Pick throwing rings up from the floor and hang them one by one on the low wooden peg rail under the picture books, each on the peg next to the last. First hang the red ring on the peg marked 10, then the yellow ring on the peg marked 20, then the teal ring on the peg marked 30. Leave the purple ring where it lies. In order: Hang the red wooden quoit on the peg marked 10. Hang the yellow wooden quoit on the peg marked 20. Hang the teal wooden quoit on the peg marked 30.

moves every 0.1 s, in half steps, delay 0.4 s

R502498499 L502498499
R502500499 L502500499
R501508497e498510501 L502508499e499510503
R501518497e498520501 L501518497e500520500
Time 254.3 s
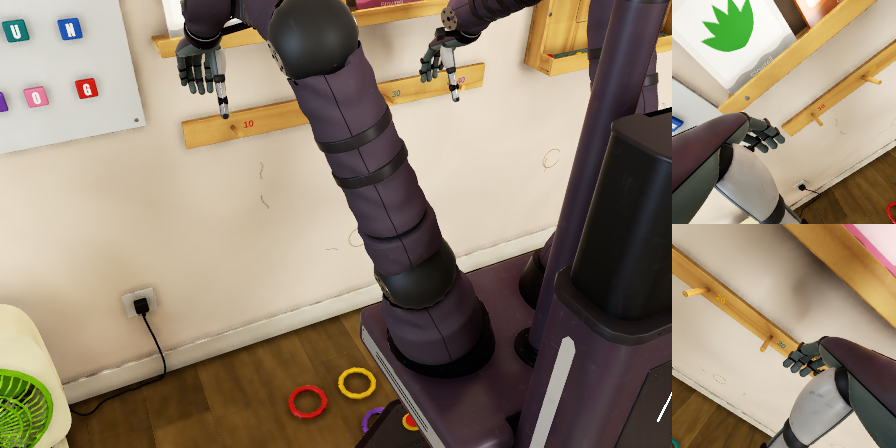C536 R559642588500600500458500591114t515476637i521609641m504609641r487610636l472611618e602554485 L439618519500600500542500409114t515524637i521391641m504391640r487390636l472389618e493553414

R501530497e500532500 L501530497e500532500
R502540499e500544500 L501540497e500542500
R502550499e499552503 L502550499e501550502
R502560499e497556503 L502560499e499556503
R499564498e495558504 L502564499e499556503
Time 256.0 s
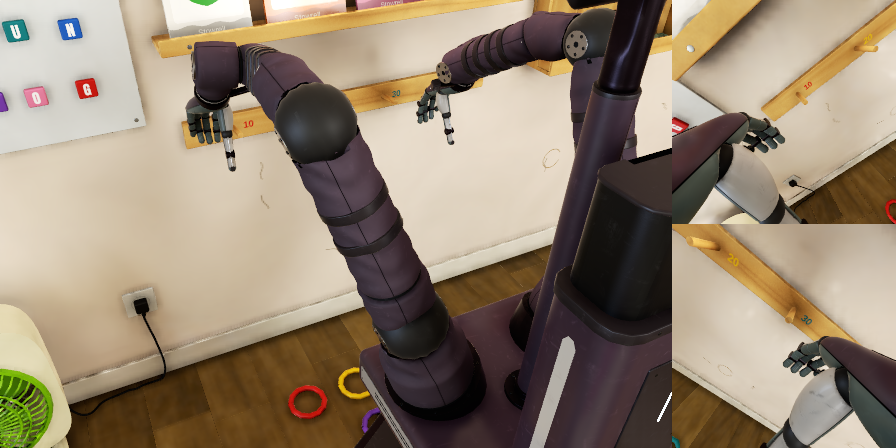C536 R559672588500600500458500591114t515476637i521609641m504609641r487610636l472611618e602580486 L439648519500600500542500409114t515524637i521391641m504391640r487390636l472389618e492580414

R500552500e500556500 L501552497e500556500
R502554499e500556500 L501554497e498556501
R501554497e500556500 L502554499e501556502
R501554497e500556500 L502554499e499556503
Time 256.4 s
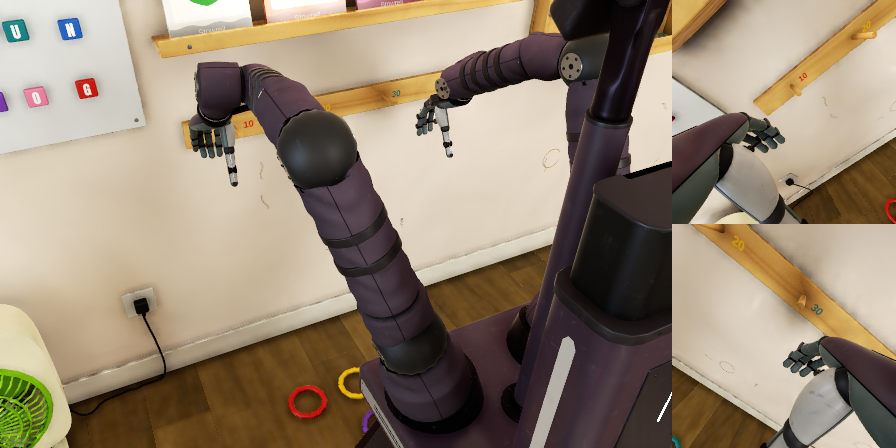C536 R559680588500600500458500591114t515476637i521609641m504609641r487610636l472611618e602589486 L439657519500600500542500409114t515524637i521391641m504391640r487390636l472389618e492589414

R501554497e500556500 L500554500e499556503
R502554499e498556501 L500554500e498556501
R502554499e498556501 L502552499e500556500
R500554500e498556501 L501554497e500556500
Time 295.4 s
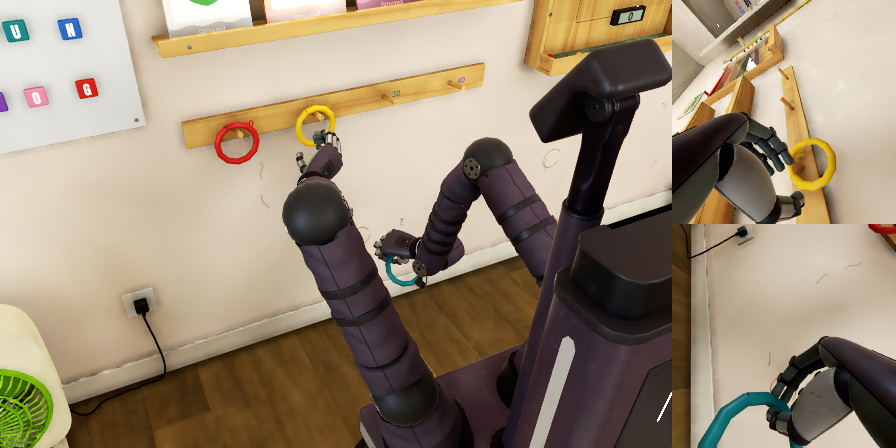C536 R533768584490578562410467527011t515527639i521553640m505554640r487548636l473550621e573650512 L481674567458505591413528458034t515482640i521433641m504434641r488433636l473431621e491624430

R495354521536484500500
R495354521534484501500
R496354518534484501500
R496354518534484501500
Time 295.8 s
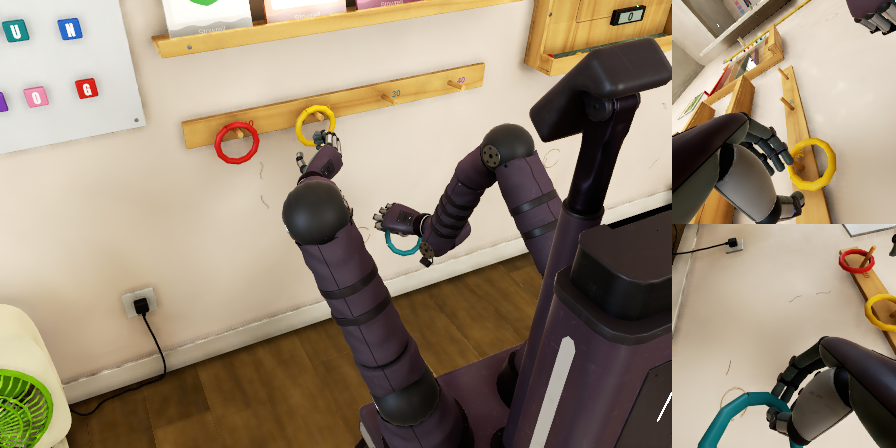C536 R532745588484565575408463512011t515527639i521553640m505554640r487548636l473550621e580638504 L481674567458505591413528458034t515482640i521433641m504434641r488433636l473431621e491623430

R495354517537484502500
R495354517537486502500e556470465
R495354517537486502500m500493497e552474469
R495354515536484500500e553478470
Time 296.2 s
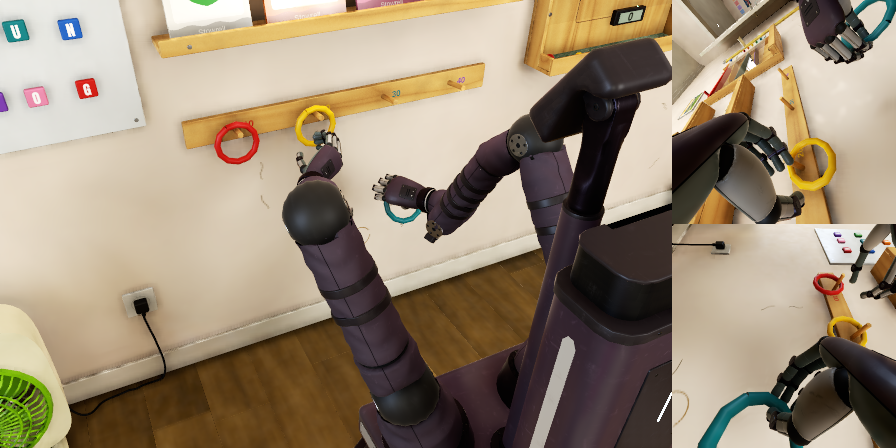C536 R531721592477549584407462497011t515527639i521553640m505554640r487548636l473550621e589630497 L481674567458505591413528458034t515482640i521433641m504434641r488433636l473431621e490623430

R495354517536484500500
R496356514536484500500
R496368512532486501500
R497382510528488501500
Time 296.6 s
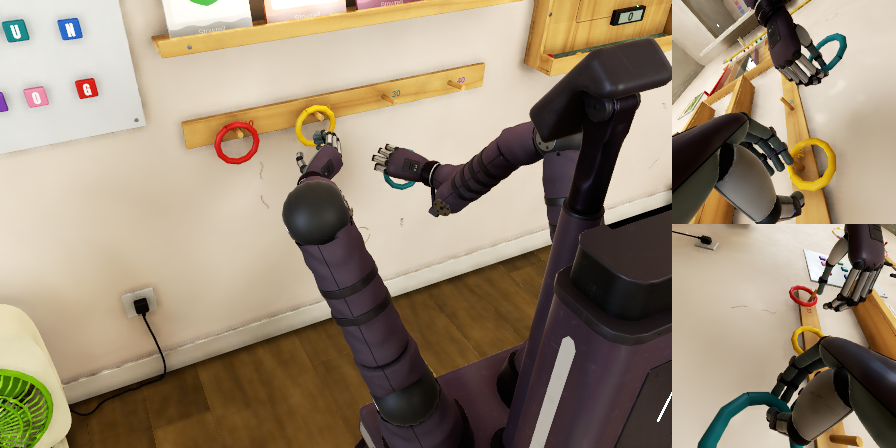C536 R529697595470532590408464482011t515527639i521553640m504554640r487548636l473550621e599624491 L481674567458505591413528458034t515482640i521433641m504434641r488433636l473431621e491624430

R499406509523490500500
R500428506519492500500
R499454503
hold
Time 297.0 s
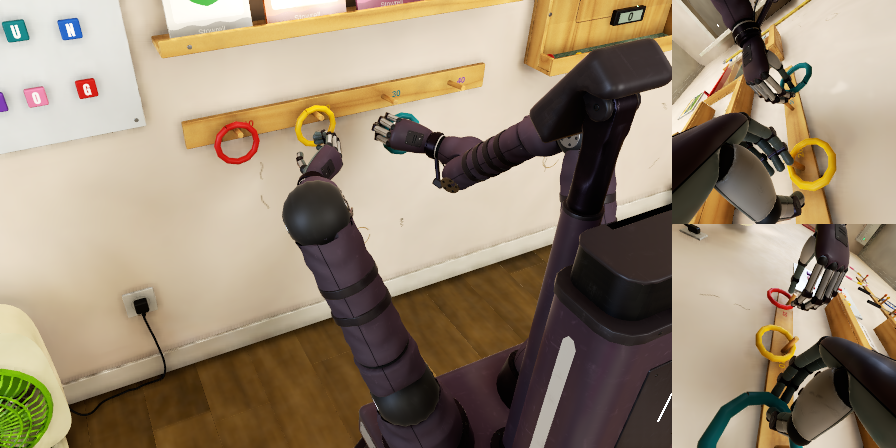C536 R528674597462515591411469468011t516527639i521553640m504553640r487548636l473550621e608621487 L481674567458505591413528458034t515482640i521433641m504434641r488433636l473431621e491624430

R499490498503498501500
hold
hold
hold
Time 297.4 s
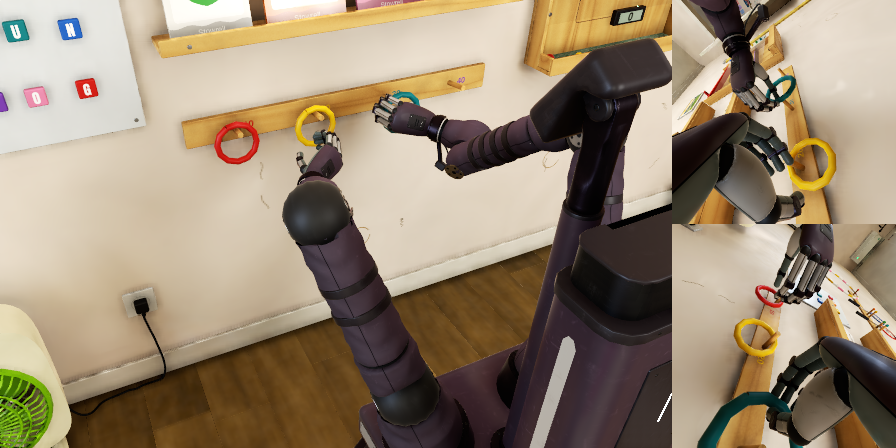C536 R528662598458506591412473462011t516527639i521553640m504553640r487548636l473550621e612621486 L481674567458505591413528458034t515482640i521433641m504434641r488433636l473431621e491624430

R495500515
R489502529
R482504545
R479506554
R475508560
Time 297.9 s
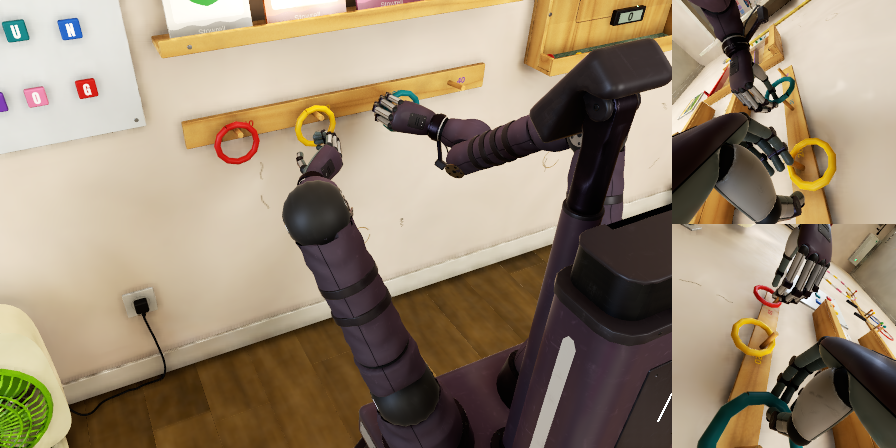C536 R527662598458505590412473461011t516527639i521553640m504553640r487548636l473550621e612621486 L481674567458505591413528458034t515482640i521433641m504434641r488433636l473431621e491624430

R475514560
R479520548
R485524535e458524530
R492524520
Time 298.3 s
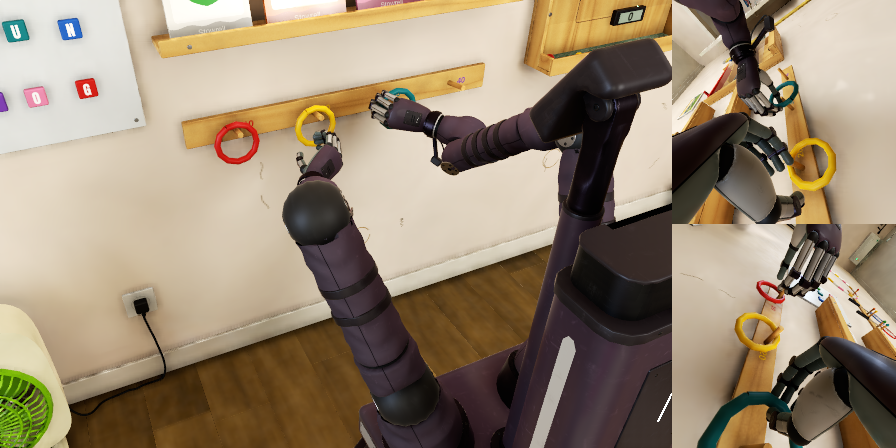C536 R525662604458506590412473461011t516527639i521553640m504553640r487548636l473550621e606623490 L481674567458505591413528458034t515482640i521433641m504434641r488433636l473431621e491624430

R497522510
hold
hold
hold
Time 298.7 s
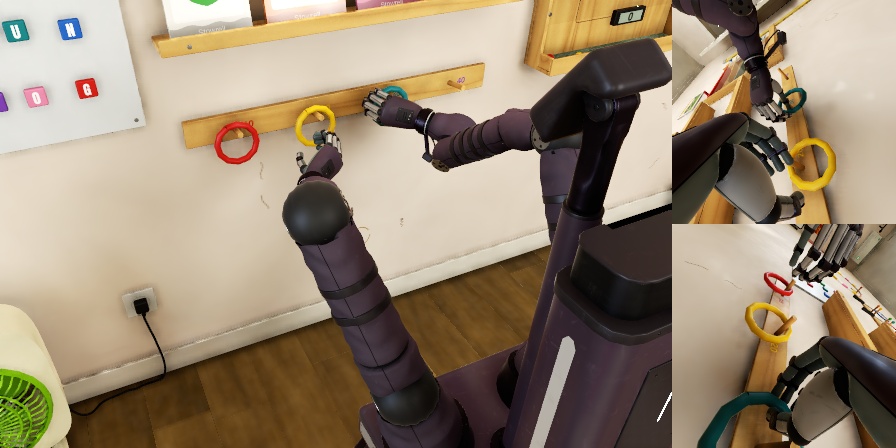C536 R521666613458506590412473461011t516527639i521553640m504553640r487548636l473550621e599627496 L481674567458505591413528458034t515482640i521433641m504434641r488433636l473431621e491624430

hold
hold
Rt500509498i499495498m500496498
Rt501500500i500499500m500499500
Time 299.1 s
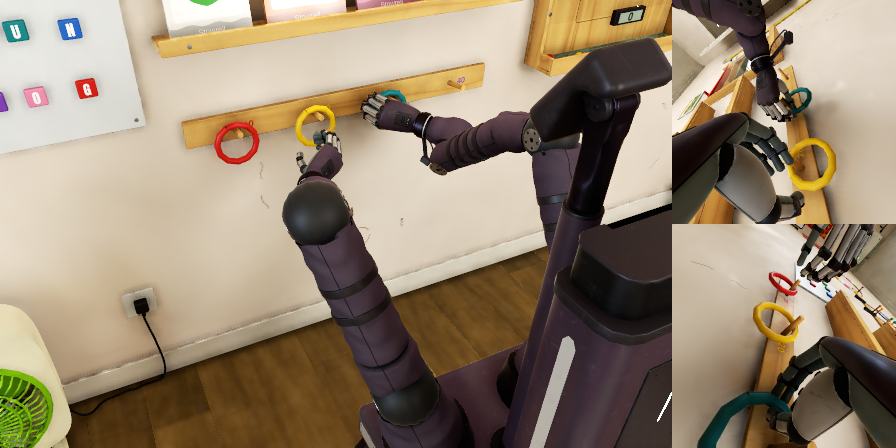C536 R521668614458505590412473461011t516527639i521553640m504553640r487548636l473550621e597628498 L481674567458505591413528458034t515482640i521433641m504434641r488433636l473431621e491624430

Rt500498500i500502500m500502500r500502500l500502500
Rt500496500i500504500m500505500r500505500l500505500
Rt499495500i500508500m500508500r500513500l500510500
Rt499496500r500512500
Rt499499500l500508500
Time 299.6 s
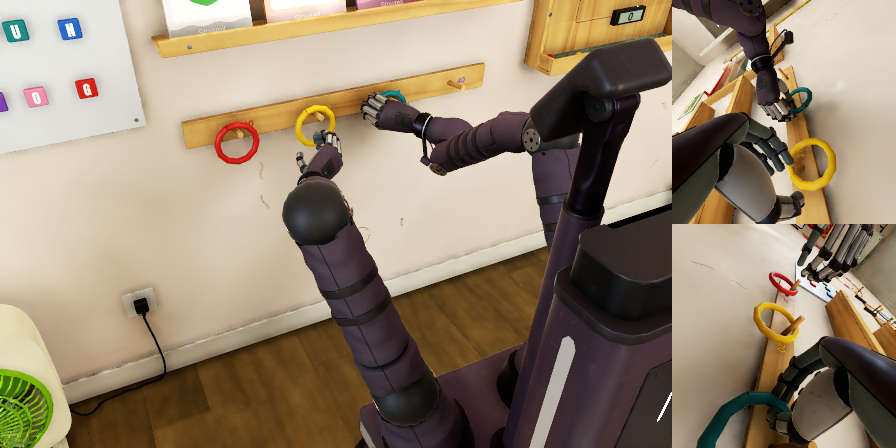C536 R521669614458505590412473461012t516526640i521553641m504553640r487548636l473550621e596628498 L481674567458505591413528458034t515482640i521433641m504434641r488433636l473431621e491624430

Rt500501500l500506500
R504498488t500491500i500511500m500510500r500511500l500509500
R511496473l500510500
R524490449i500508500l500510500
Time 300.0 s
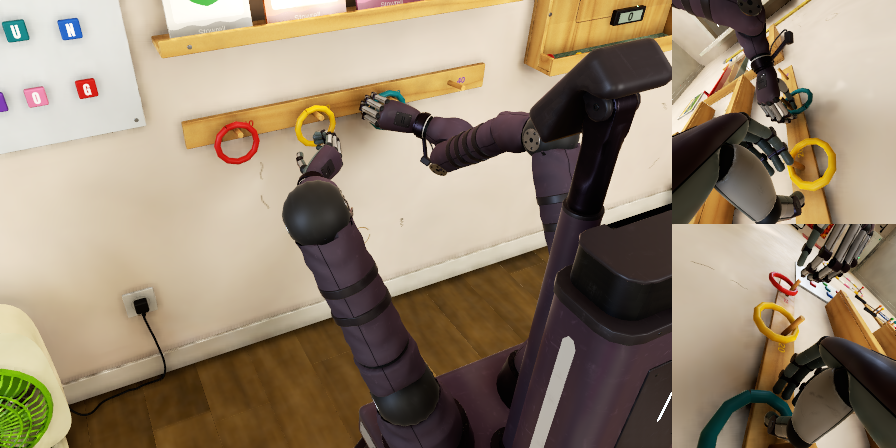C536 R521668614458505590412473461024t515521640i521560641m504561641r487559636l473559621e596628498 L481674567458505591413528458034t515482640i521433641m504434641r488433636l473431621e491624430

R536486428
R542484411
R545484401
R544484404
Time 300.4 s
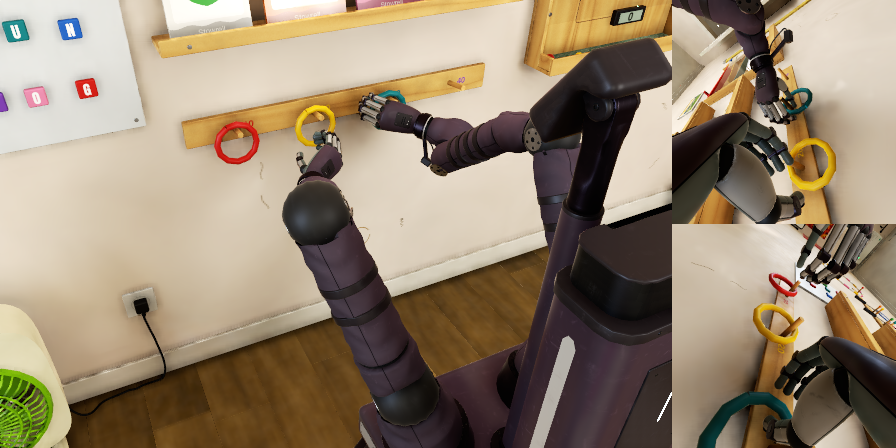C536 R521669613458505590412473461040t515515640i521570641m504569641r487570636l473569621e597628497 L481674567458505591413528458034t515482640i521433641m504434641r488433636l473431621e491624430

R541486413
R533488427
R526490442
R518492460
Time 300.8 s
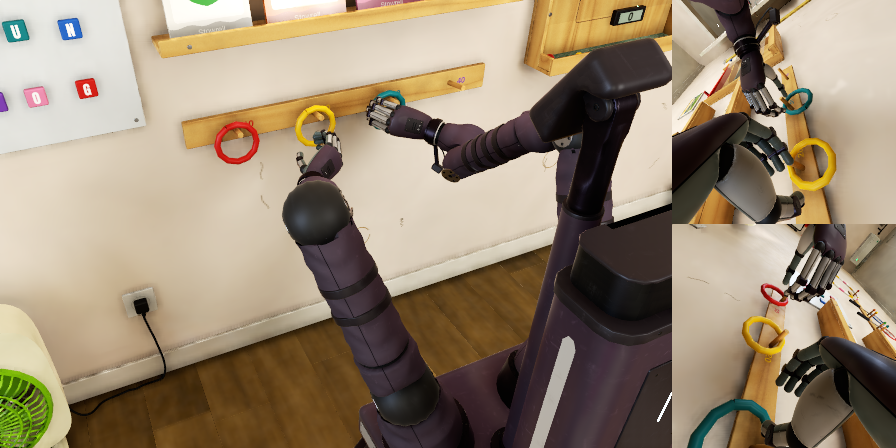C536 R527666600458505591412473461045t515512640i521572641m504572641r487572636l473575621e608622489 L481674567458505591413528458034t515482640i521433641m504434641r488433636l473431621e491624430

R511494477
hold
hold
hold
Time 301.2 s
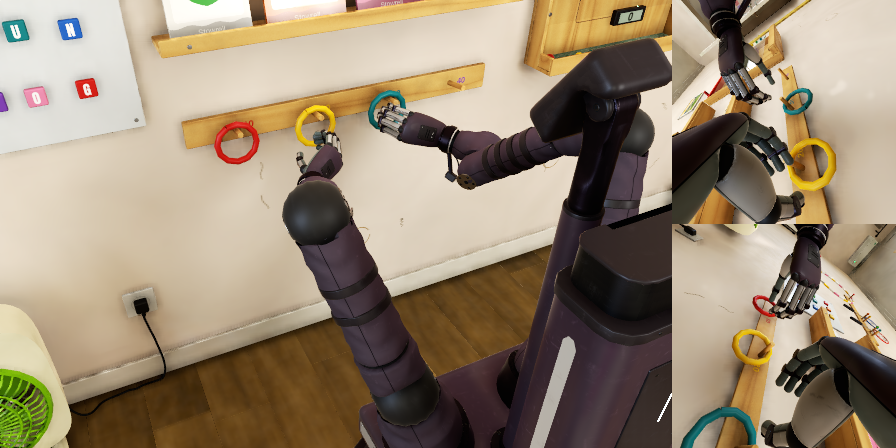C536 R533665588458505591412473461045t515512640i521572641m504572641r487572636l473575621e621619481 L481674567458505591413528458034t515482640i521433641m504434641r488433636l473431621e490624430

hold
hold
hold
hold
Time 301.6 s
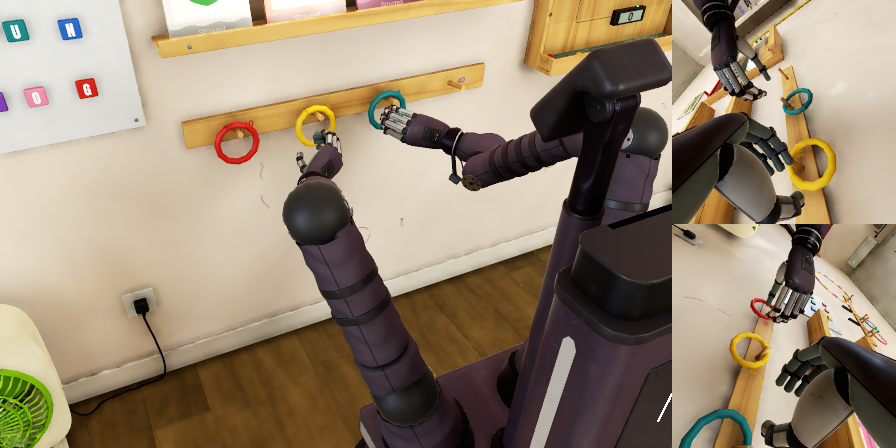C536 R534664585458505591412473461045t515512640i521572641m504572641r487572636l473575621e625619479 L481674567458505591413528458034t515482640i521433641m504434641r488433636l473431621e490624430

hold
hold
hold
hold
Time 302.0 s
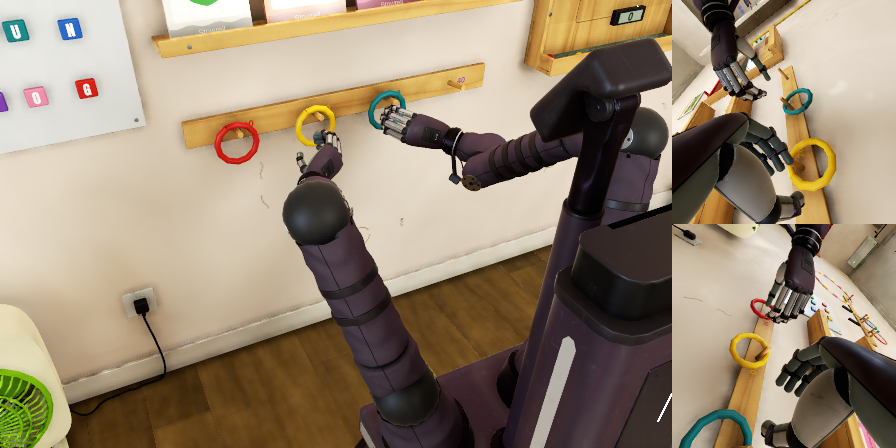C536 R534664585458505591412473461045t515512640i521572641m504572641r487572636l473575621e625619479 L481674567458505591413528458034t515482640i521433641m504434641r488433636l473431621e491624430

hold
hold
hold
hold
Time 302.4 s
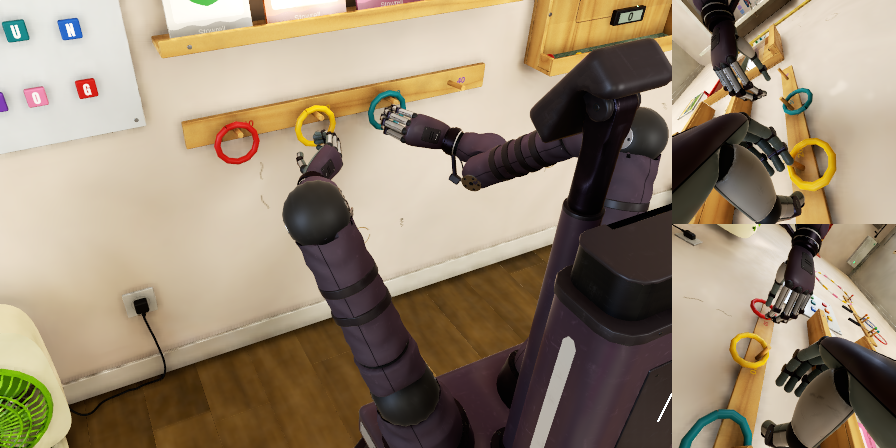C536 R534664585458505591412473461045t515512640i521572641m504572641r487572636l473575621e625619479 L481674567458505591413528458034t515482640i521433641m504434641r488433636l473431621e491624430

done
